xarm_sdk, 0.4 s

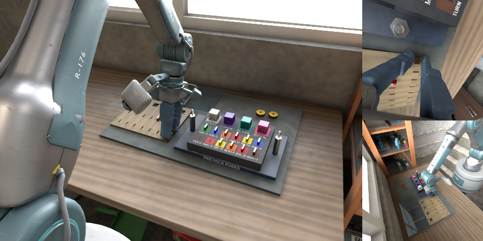R 520 87 31, -27 2 -96, -96 6 27, 21. Base. Camera -29 -254 559, 71 37 -60, 44 -90 -4
arm.set_servo_cartesian([520.0, 86.7, 30.7, 164.2, 0.2, -93.4])
arm.set_gripper_position(201)
base.move(0.0, 0.0, 0.0)

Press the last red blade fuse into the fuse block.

arm.set_servo_cartesian([519.6, 87.0, 28.6, 164.1, 0.2, -93.4])
arm.set_gripper_position(172)
base.move(0.1, -0.1, 0.0)
